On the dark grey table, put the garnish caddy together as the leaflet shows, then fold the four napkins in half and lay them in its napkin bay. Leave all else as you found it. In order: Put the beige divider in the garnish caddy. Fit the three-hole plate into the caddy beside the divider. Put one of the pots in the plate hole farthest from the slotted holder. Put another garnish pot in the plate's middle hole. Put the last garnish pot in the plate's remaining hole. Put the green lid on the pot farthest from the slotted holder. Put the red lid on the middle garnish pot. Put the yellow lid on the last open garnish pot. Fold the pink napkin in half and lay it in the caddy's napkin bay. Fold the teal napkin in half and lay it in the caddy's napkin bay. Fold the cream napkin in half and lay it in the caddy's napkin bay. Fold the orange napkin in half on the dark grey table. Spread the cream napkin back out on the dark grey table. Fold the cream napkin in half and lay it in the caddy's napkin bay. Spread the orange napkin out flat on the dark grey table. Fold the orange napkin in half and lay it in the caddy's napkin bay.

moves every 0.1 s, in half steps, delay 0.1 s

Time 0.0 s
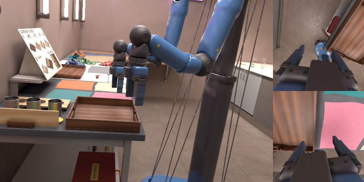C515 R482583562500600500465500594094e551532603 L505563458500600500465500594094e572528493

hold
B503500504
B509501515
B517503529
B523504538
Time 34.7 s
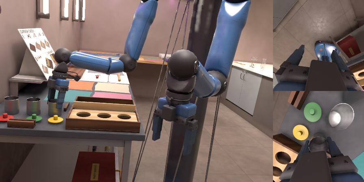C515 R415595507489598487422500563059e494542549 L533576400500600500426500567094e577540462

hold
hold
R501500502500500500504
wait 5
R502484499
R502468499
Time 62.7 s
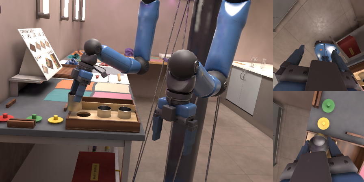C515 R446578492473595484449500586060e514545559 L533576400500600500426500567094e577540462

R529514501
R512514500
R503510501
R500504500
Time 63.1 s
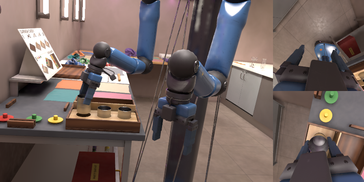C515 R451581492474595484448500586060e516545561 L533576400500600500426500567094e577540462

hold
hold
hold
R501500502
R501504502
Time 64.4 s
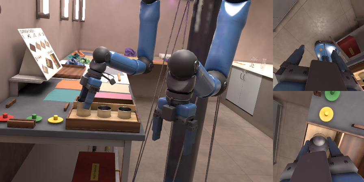C515 R451586492474595484448500586060e516545562 L533576400500600500426500567094e577540462

R500510500
R500510500
R500508500
R500508500
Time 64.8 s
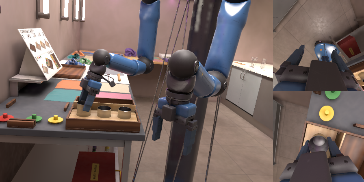C515 R451588492474595484448500586060e517545562 L533576400500600500426500567094e577540462

R500510500
R501510502
R503510501
R502510499
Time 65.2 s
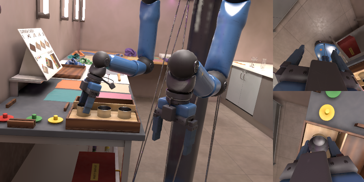C515 R451591492474595484448500586060e517545563 L533576400500600500426500567094e577540462

R500506500
R500504500
R500504500
R500502500
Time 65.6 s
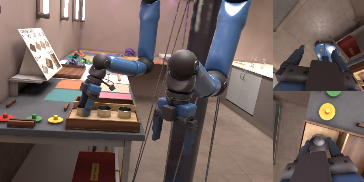C515 R451592492474595484448500586060e517545563 L533576400500600500426500567094e577540462

hold
hold
R500502500500500500516
hold
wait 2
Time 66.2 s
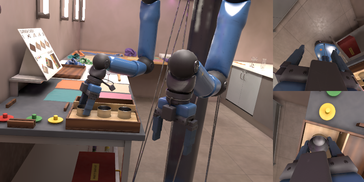C515 R451593492474595484448500586075e517545563 L533576400500600500426500567094e577540462

hold
hold
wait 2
R500486500
R498468501
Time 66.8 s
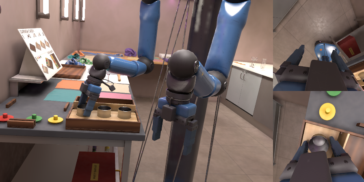C515 R451592492474595484448500586076e517545563 L533576400500600500426500567094e577540462

R491452501
R480446498502496499500
R452462494506488494500
R424484490506480491500
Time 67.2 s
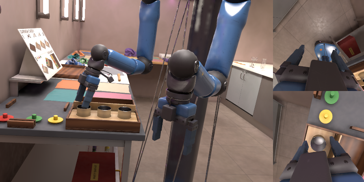C515 R446582491476596484445500583076e512545557 L533575400500600500426500567094e577540462

R409498490508476490500
R407504489508478490500
R408510491506480491500
R410514491506482494500
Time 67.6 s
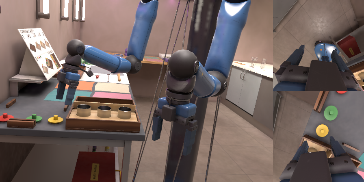C515 R425583489486598486431500572076e496542545 L533576399500600500426500567094e577540462

R411520493503490498500
R413528492
R420542492
R430552493
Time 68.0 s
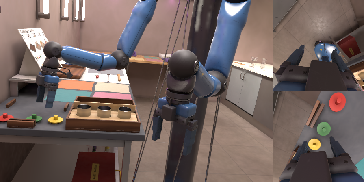C515 R406590487488599487428500569076e480536537 L533576400500600500426500567094e577540462

R456552497
R483544499
R497532499
R503520501
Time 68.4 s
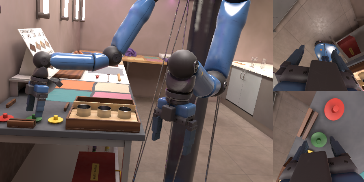C515 R400599487488598487428500569076e475533535 L533576400500600500426500567094e577540462

R503512501
R502510499
R500506500
R500502500
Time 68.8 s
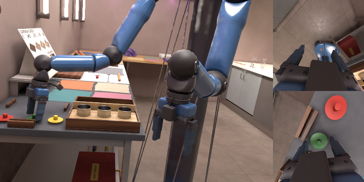C515 R400602487488598487428500569076e475533535 L533576400500600500426500567094e577540462

hold
hold
R501498502500500500495
hold
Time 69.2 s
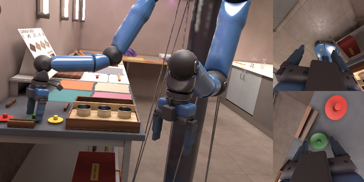C515 R400601487488598487428500569076e475533535 L533576400500600500426500567094e577540462

R500500500
hold
hold
R500500500500500500495
hold
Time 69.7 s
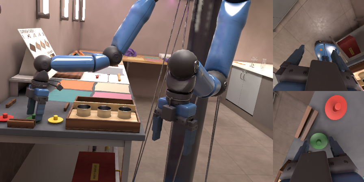C515 R400602487488598487428500569066e475533535 L533576400500600500426500567094e577540462

R500498500500500500495
hold
R500500500500500500495
hold
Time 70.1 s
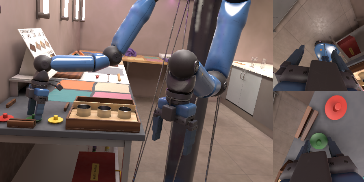C515 R400602487488598487428500569056e475533535 L533576400500600500426500567094e577540462

R501498502500500500495
hold
R500500500500500500495
hold
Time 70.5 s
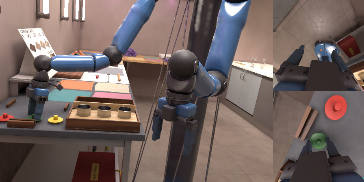C515 R400601487488598487428500569046e475533535 L533576400500600500426500567094e577540462

R502500499500500500495
hold
R500500500500500500495
hold
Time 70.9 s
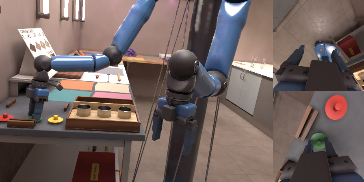C515 R400602487488598487428500569036e475533535 L533576400500600500426500567094e577540462

R500498500500500500495
hold
R501500502500500500495
R501500502
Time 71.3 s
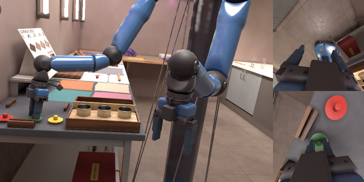C515 R400602487488598487428500569026e475533535 L533576400500600500426500567094e577540462

R500498500500500500495
hold
R500500500500500500495
hold
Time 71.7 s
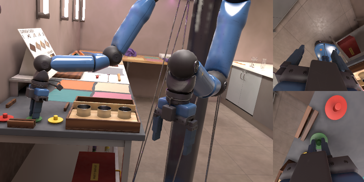C515 R400601487488598487428500569017e475533535 L533576400500600500426500567094e577540462

R500500500500500500495
hold
R500500500500500500495
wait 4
R500502500
hold
hold
R500488500
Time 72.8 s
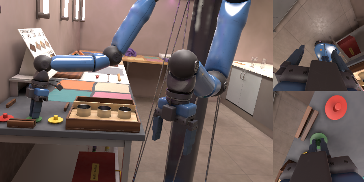C515 R400601487488598487428500569016e475533535 L533576400500600500426500567094e577540462

R503470501
R505452501
R507438500
R512430500
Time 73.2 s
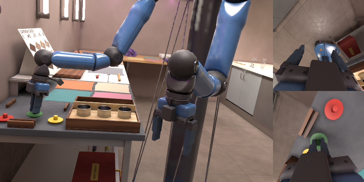C515 R401592487488598487428500569016e477534536 L533576400500600500426500567094e577540462

R520430502
R535444504
R551460506
R561478507
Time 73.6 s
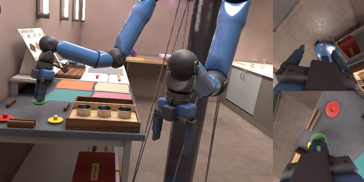C515 R408579488488598487428500569016e482537538 L533576400500600500426500567094e577540462

R568492508
R571498508
R572500507
R572500507
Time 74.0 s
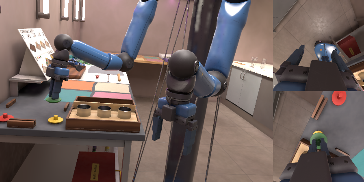C515 R424578489487598487428500569016e493541543 L533576400500600500426500567094e577540462

R575500508
R576500510
R578500509
R580500508
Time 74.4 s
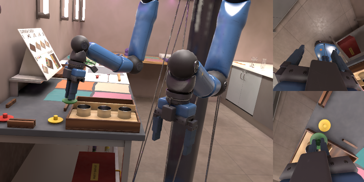C515 R441578491487598487428500569016e505544550 L533576400500600500426500567094e577540462

R581502509
R582502511
R583500510
R585500509
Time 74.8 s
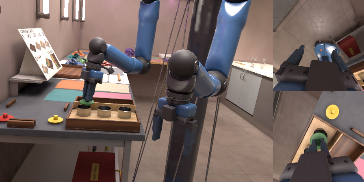C515 R460578493487598488428500569016e515545560 L533576400500600500426500567094e577540462

R585500509
R588500510
R591500510
R591500510
